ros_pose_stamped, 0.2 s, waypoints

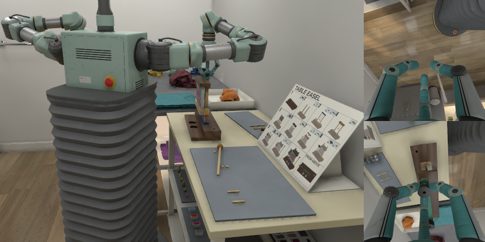R 380 -312 303, 0 0 -100, 25 97 0, 23, tips 0 -19 146, 17 9 146, -17 9 146. L 318 349 281, 0 0 -100, -71 -71 0, 29, tips 0 22 147, 19 -11 147, -20 -11 147. Base. Camera -1034 -665 571, 89 30 -33, 32 -95 2
right_pose: {position: {x: 0.3804, y: -0.3117, z: 0.3030}, orientation: {x: 0.124, y: 0.992, z: -0.002, w: 0.000}}
right_gripper: {position: 0.0226}
right_thumb: {thumb_x: 0.0000, thumb_y: -0.0194, thumb_z: 0.1461}
right_index: {index_x: 0.0169, index_y: 0.0095, index_z: 0.1459}
right_middle: {middle_x: -0.0169, middle_y: 0.0091, middle_z: 0.1463}
left_pose: {position: {x: 0.3181, y: 0.3492, z: 0.2814}, orientation: {x: -0.924, y: 0.383, z: 0.001, w: 0.001}}
left_gripper: {position: 0.0288}
left_thumb: {thumb_x: 0.0000, thumb_y: 0.0223, thumb_z: 0.1470}
left_index: {index_x: 0.0194, index_y: -0.0111, index_z: 0.1466}
left_middle: {middle_x: -0.0196, middle_y: -0.0112, middle_z: 0.1465}
base: {forward: 0.0000, left: 0.0000, turn_left: 0.000}

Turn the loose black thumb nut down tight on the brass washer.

right_pose: {position: {x: 0.3796, y: -0.3116, z: 0.3038}, orientation: {x: 0.436, y: 0.900, z: 0.000, w: -0.001}}
right_gripper: {position: 0.0076}
right_thumb: {thumb_x: 0.0000, thumb_y: -0.0065, thumb_z: 0.1402}
right_index: {index_x: 0.0004, index_y: 0.0014, index_z: 0.1371}
right_middle: {middle_x: -0.0020, middle_y: -0.0008, middle_z: 0.1378}
left_pose: {position: {x: 0.3180, y: 0.3495, z: 0.2814}, orientation: {x: -0.924, y: 0.383, z: 0.001, w: 0.001}}
left_gripper: {position: 0.0290}
left_thumb: {thumb_x: 0.0000, thumb_y: 0.0224, thumb_z: 0.1470}
left_index: {index_x: 0.0190, index_y: -0.0111, index_z: 0.1465}
left_middle: {middle_x: -0.0191, middle_y: -0.0113, middle_z: 0.1465}
base: {forward: 0.0001, left: 0.0001, turn_left: 0.000}
